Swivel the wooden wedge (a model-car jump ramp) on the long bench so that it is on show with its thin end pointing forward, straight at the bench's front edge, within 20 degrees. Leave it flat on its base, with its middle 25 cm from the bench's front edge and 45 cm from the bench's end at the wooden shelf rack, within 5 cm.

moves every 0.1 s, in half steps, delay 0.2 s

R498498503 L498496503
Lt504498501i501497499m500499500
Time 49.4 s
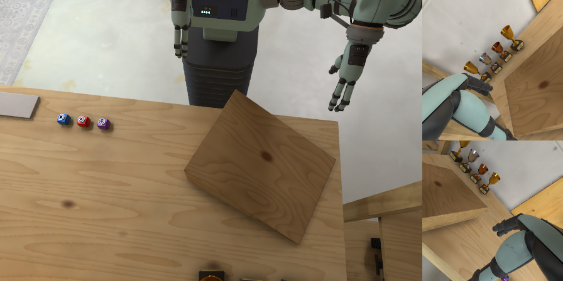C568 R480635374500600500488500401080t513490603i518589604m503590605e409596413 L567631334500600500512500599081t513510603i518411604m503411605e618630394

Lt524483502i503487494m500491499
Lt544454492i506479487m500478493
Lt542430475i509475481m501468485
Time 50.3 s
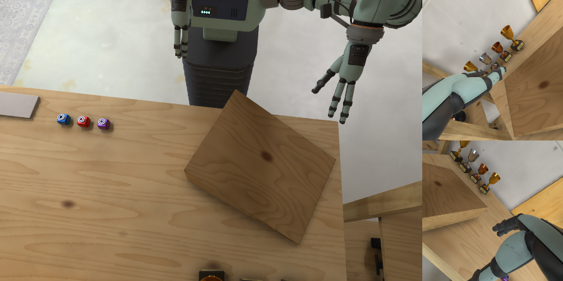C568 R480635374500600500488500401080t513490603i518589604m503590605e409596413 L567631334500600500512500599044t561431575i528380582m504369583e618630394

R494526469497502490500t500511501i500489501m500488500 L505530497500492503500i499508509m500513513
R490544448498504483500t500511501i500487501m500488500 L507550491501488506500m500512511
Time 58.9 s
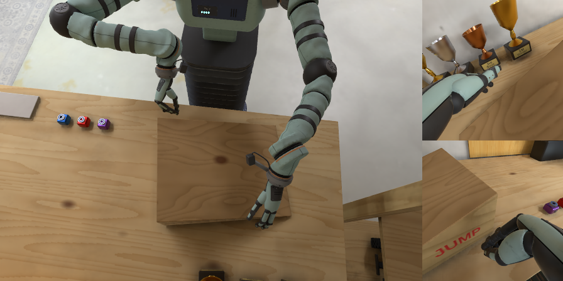C568 R468690350550580466421525444000t511539603i519543606m503543606e395643398 L529691276469595496487500599008t558426573i525408600m505402606e575661366

R503504480 L504530511
R502502484500500500500 L501524511
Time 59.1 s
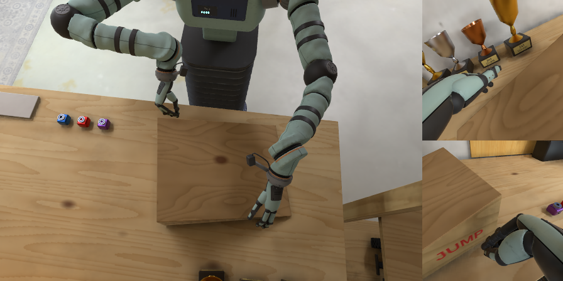C568 R469691348550580467422525443000t511539603i519543606m503543606e395644398 L530695277469595496486500599008t558426573i525408600m505402606e576663367

R502500488 L500514513
R500500487 L499504514
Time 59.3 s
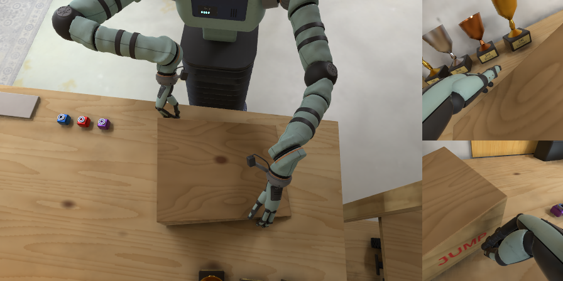C568 R469692345550580467422526443000t511539603i519543606m503543606e396644397 L531699277469595496486500599008t558426573i525408600m505402606e578666367

R497498485 L500500516
R488496486499498502500 L509498515
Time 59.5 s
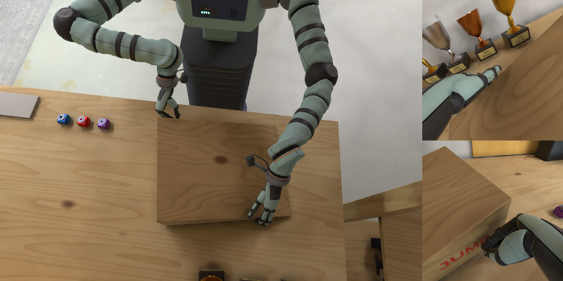C568 R469692344550580467422526443000t511539603i519543606m503543606e397645396 L531701278469595496486500599008t558426573i525408600m505402606e579667368

R478496483496496502500 L516496515
R470498473495494503500 L521496522
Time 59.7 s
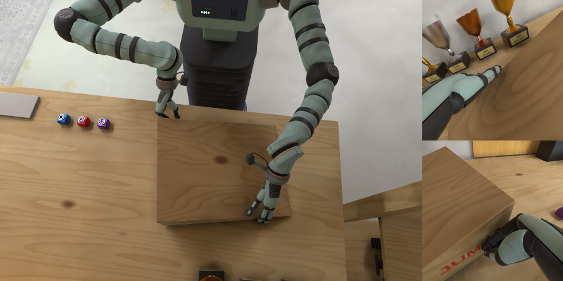C568 R469692342550580467422526443000t511539603i519542605m503543606e397645396 L531701280469595496486500599009t558426573i525408600m505402606e580668368

R462496462493492505500 L525498530502502501500i500501501
R458496453491488508500 L525498536502504501500
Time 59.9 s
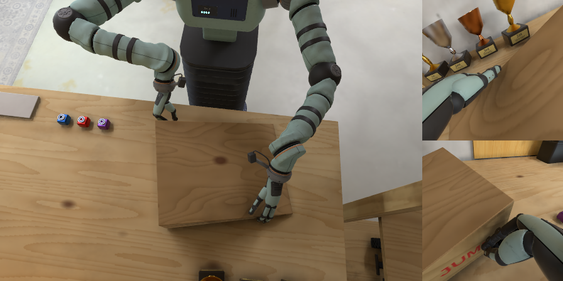C568 R467692340550580467422524442000t511539603i519542605m503543606e396645397 L533701281469595496486500599009t558426573i525407600m505402606e583668369

R454496448491484508500 L526498541500504500500
R457496445490482510500 L525496543500504500500i500503501
